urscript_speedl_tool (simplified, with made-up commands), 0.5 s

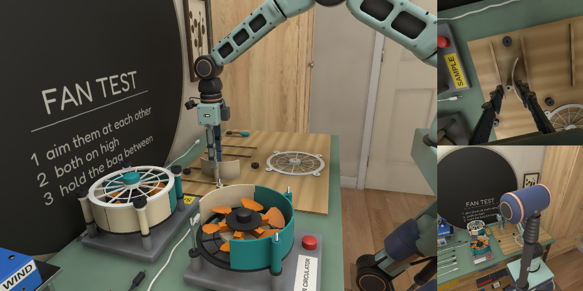R -32 358 822, 0 100 0, 30 0 96, 38. Base. Camera 442, -2 36 93, 100 6 0

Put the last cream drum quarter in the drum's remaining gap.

speedl(in_tool([-0.001, 0.000, 0.018, 0.00, 0.00, 0.00]), a=5)
rq_move(185)
set_base([0.000, 0.000, 0.000])
